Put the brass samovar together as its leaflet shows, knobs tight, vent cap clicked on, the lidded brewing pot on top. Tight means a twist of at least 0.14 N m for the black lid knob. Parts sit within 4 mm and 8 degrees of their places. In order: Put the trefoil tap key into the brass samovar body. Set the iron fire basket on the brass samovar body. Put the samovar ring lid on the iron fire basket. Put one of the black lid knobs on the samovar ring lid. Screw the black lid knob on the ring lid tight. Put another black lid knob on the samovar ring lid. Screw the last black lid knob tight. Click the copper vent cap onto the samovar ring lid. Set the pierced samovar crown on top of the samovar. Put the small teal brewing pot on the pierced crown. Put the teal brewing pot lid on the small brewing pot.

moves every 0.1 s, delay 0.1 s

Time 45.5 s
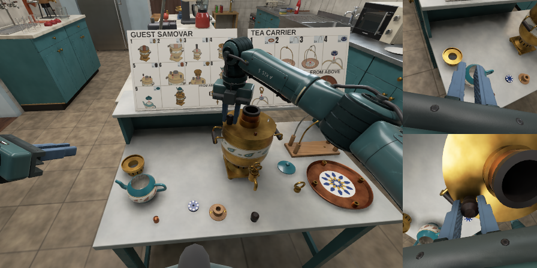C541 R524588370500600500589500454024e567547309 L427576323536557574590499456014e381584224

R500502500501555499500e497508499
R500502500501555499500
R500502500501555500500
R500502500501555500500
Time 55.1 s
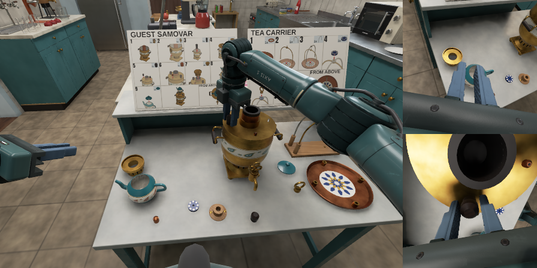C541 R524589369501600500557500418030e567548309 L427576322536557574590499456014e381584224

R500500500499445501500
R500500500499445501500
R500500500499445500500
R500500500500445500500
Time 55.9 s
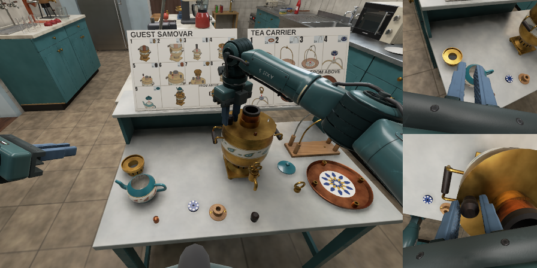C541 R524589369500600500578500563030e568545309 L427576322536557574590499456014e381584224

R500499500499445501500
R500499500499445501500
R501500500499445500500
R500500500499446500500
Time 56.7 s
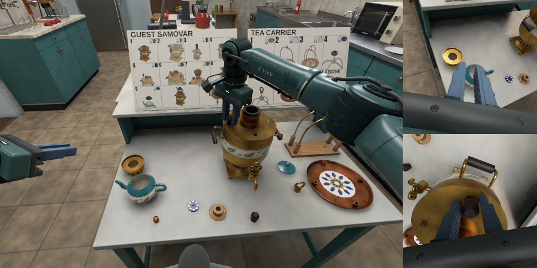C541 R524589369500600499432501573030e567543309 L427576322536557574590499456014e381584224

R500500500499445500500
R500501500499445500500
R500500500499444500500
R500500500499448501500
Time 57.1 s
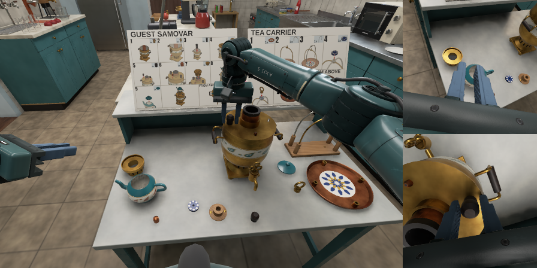C541 R524589369502600499400502499030e567543309 L427575322536557574590499456014e381584224

R500500500499468501500
hold
hold
R500499500500500500489
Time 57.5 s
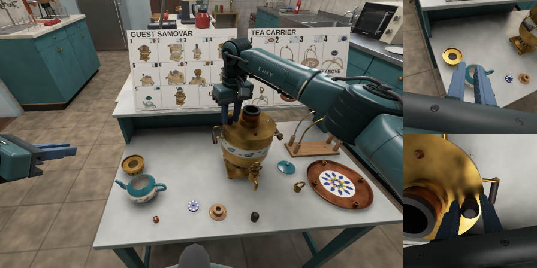C541 R524589369501600499408501461030e567543309 L427575322536557574590499456014e381584224

hold
R500500500
hold
hold
R500500500500500500493
R500500500500500500504
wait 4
R500500500501523499500
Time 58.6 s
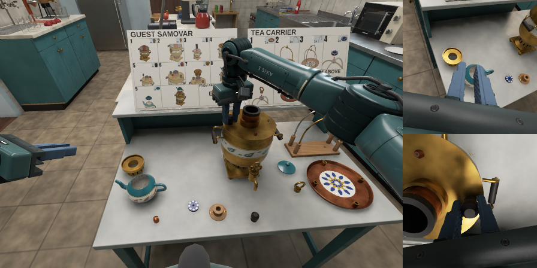C541 R524588369501600499408501461024e567543309 L427575322536557574590499456014e381584224

R500500500501546499500
R500500500501554499500
R500500500501555499500
R500500500501555499500
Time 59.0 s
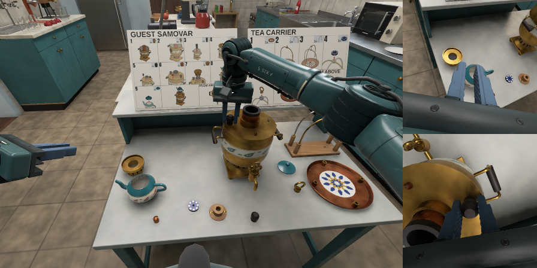C541 R524588369501600499403501524024e567543309 L427575322536557574590499456014e381584224

R500500500501555499500
R500500500501555499500
R500500500501556499500
R500500500501556499500
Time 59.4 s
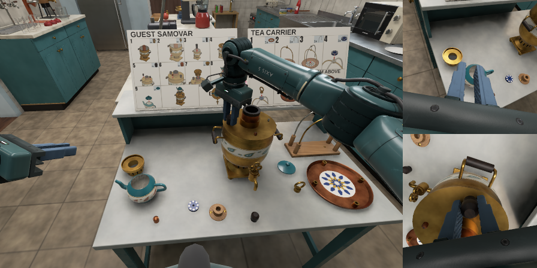C541 R524588369500600499451501587024e567543309 L427575322536557574590499456014e381584224

R500500500501555499500
R500500500501554499500
R500500500501555500500
R500500500501555500500
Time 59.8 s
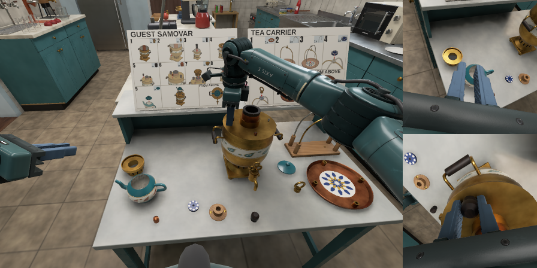C541 R524589369500600499531501595024e567544309 L427575322536557574590499456014e381584224

R500500500501555499500
R500500500501555499500e500506499
R500500500501555499500
R500500500501555499500
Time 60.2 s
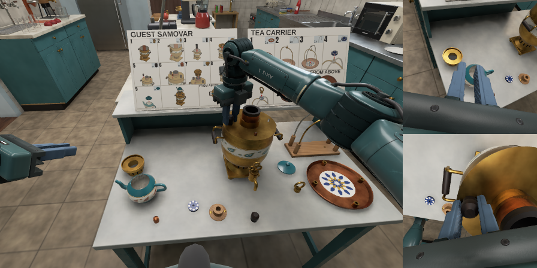C541 R524589369499600499591501542024e567546309 L427576322536557574590499456014e381584224

R500500500501556499500
R500500500501555499500
R500500500501555499500
R500500500501555499500
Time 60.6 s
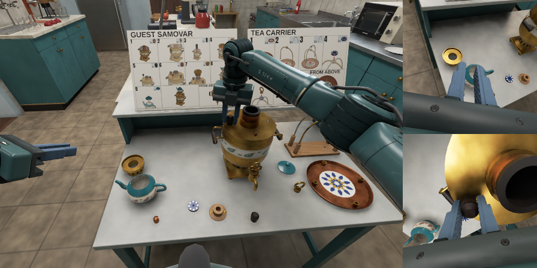C541 R524589369499600500593501462024e567547309 L427576322536557574590499456014e382584224

R500500500501555499500
R500500500501555499500
R500500500501556499500
R500500500501555499500
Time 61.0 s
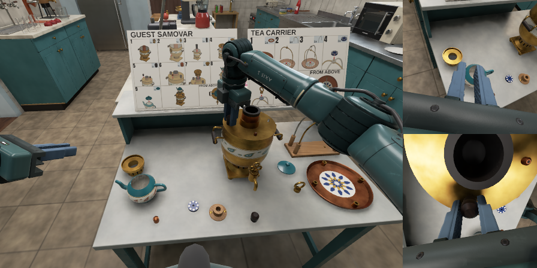C541 R524589369501600500535500406024e567548309 L427576322536557574590499456014e382585224

R500500500501555499500
R499500500501556499500
R499500500501551500510
R500500500501531500506
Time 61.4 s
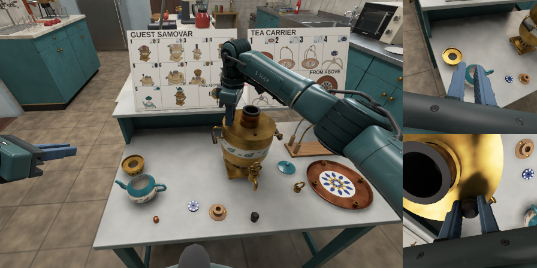C541 R524589369502600499455500411024e565549309 L427576322536557574590499456014e381584224

R501500500501511500500
hold
R500500500500500500500
hold
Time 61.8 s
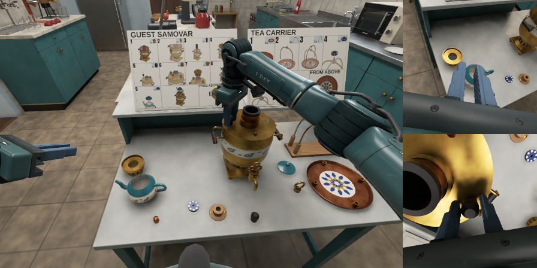C541 R524589369501600500439501421030e566550309 L427576322536557574590499456014e382584224

hold
hold
R500500500500477500500
R500500500499454500500
R500500501499445500500e501500499
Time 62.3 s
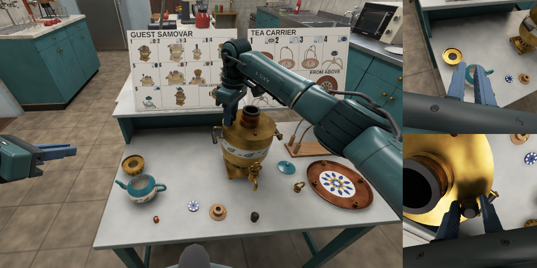C541 R524589369501600500450501414030e566549309 L427576322536557574590499456014e382584224

R500500501499445501500
R500500500499445501500
R501500500499445500500
R500500500499445500500
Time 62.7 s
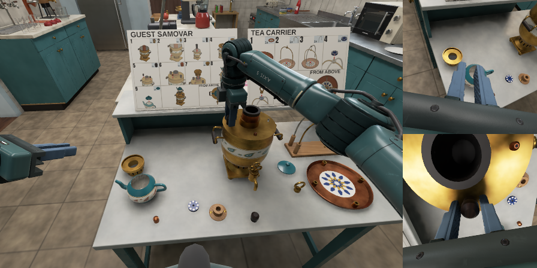C541 R524589369501600500529500404030e567549309 L427576322536557574590499456014e382584224

R499500500499445501500
R500500500499445501500
R500500500499445500500
R500500500500444500500
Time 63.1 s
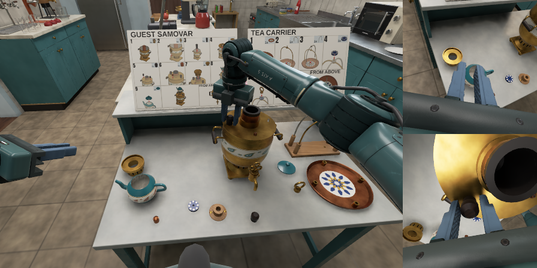C541 R524589369500600500590500456030e567547309 L427576322536557574590499456014e381584224

R499499500499445501500
R500500500499445501500
R500500500499445501500
R501500500499445500500
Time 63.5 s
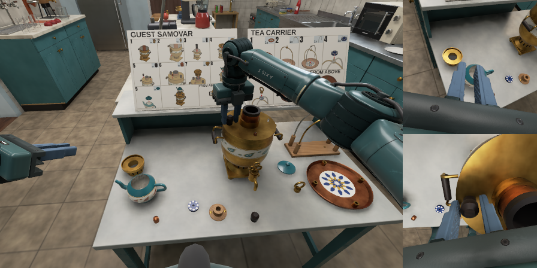C541 R523589369500600500593500537030e567545309 L427576322536557574590499456014e381584224

R501500500499445500500
R500500500499444501500
R500500500499445501500
R500500500499445501500
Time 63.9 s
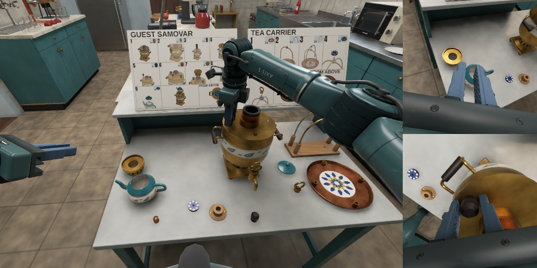C541 R524589369500600499536501593030e567544309 L427576322536557574590499456014e382584224

R499500500499445501500
R500500500499445500500
R500500500500445500500
R500500500499445501500
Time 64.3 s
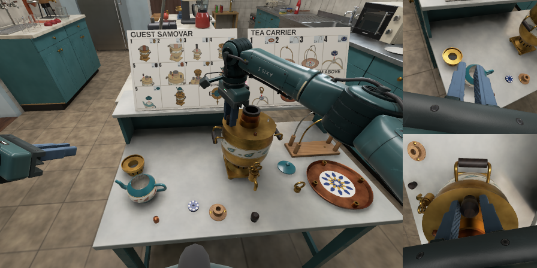C541 R524589369501600498456502590030e567543309 L427576322536557574590499456014e382584224

R501500500499445501500
R500500500499444500500
R500499500499445500500e498502500
R500499500499445500500
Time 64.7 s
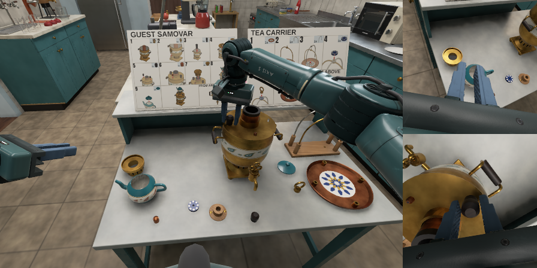C541 R524589369501600499404501529030e567542309 L427576322536557574590499456014e381584224

R500501500499449500500
R500500500500467500500
R500500500500488500500
hold
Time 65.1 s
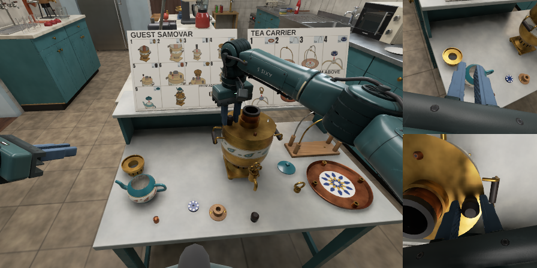C541 R524589369502600500408501462030e567543309 L427576322536557574590499456014e382585224

R500500500500500500489
hold
hold
hold
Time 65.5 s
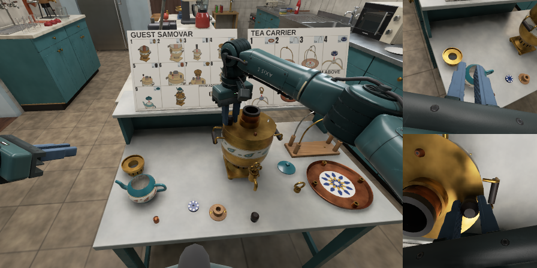C541 R524589369502600500408501460024e567543309 L427576322536557574590499456014e382585224

R500500500500500500493
R500500500500500500504
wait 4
R500500500500523500500
R500500500500546500500
R500500500501555500500
R500500500501555500500
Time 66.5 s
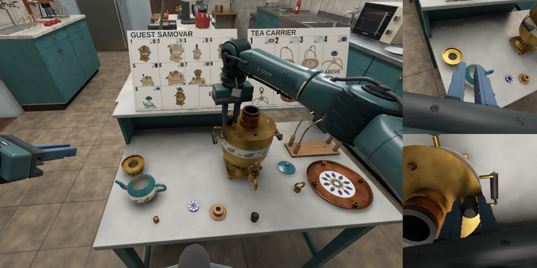C541 R524589369501600499400501492024e567543309 L427576322536557574590499456014e382585224

R500500500501555499500
R500500500501555499500
R500500500501555499500
R500500500501556499500
